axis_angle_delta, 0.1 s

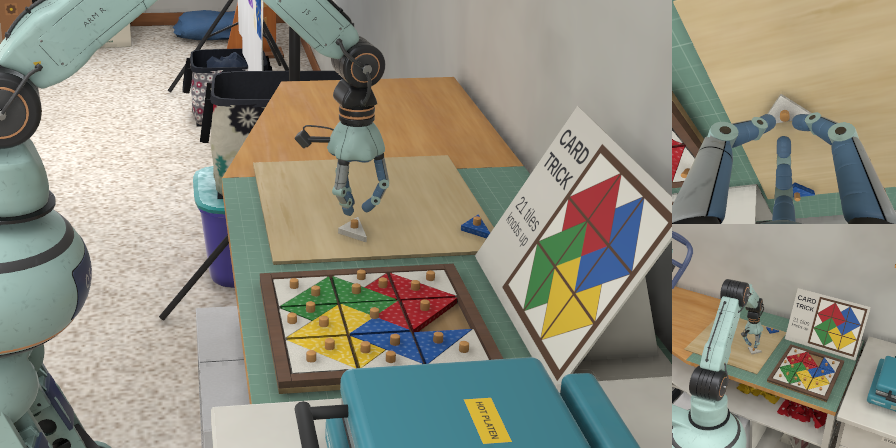R 545 80 64, 0 -1 -100, 66 75 0, 23, tips 0 -20 147, 17 10 146, -17 9 147. Base. Camera 249 -1655 842, 14 90 -42, 99 -14 2

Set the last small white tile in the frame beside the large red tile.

position: 0.0 0.0 -0.5; gripper: 2.3; thumb: 0.0 0.0 0.0; index: 0.0 0.0 0.0; middle: 0.0 0.0 0.0
